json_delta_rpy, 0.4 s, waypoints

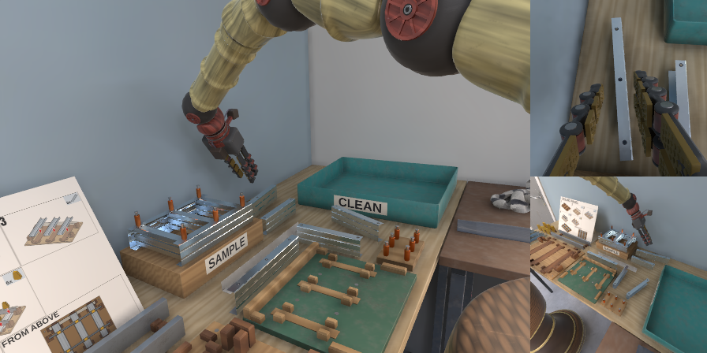R 570 -733 136, -16 -61 -77, -97 25 0, 33. Base. Camera 271 232 431, 23 -93 -30, -97 -22 -7

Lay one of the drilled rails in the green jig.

{"arm": {"position": {"x": -8.5, "y": -24.8, "z": -27.2}, "rotation": {"roll": 0.0, "pitch": 0.1, "yaw": 1.0}}}
